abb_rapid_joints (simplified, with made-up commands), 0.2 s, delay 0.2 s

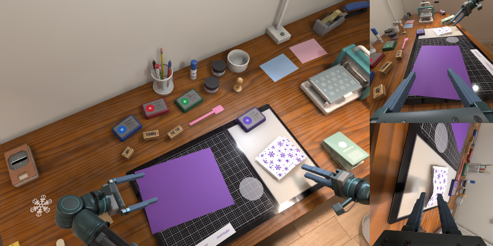R joints -5 6 17 45 -63 24, 566 32 55, 39 67 -63, 31 54 78, 28. L joints 72 41 69 57 -113 -103, 355 510 86, 62 -61 -50, -70 -71 1, 80. Torso joints 475. Camera 116 321 995, 47 14 -87, 28 -96 0
T_ROB_R: MoveAbsJ [-5.5,6.3,17.5,45.4,-63.0,24.1], v10, fine, tool0;
T_ROB_R: g_MoveTo 28.1;
T_ROB_L: MoveAbsJ [72.0,41.3,68.6,57.5,-112.9,-103.4], v10, fine, tool0;
T_ROB_L: g_MoveTo 79.6;
Set_torso [474.8];

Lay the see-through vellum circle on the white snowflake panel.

T_ROB_R: MoveAbsJ [-4.8,5.4,16.6,46.6,-63.3,22.8], v30, fine, tool0;
T_ROB_R: g_MoveTo 31.1;
